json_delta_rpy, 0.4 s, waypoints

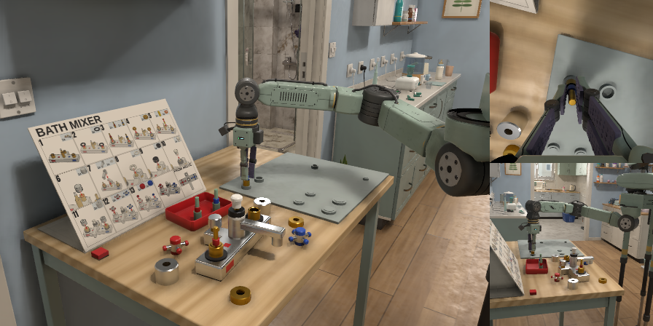R 786 -183 56, 0 0 -100, 1 -100 0, 13. Base. Camera 366 866 495, 35 -87 -34, -93 -38 0

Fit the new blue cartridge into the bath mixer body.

{"arm": {"position": {"x": -3.4, "y": 7.1, "z": 32.1}, "rotation": {"roll": 0.0, "pitch": 0.0, "yaw": 2.7}, "grip": 0.00}}
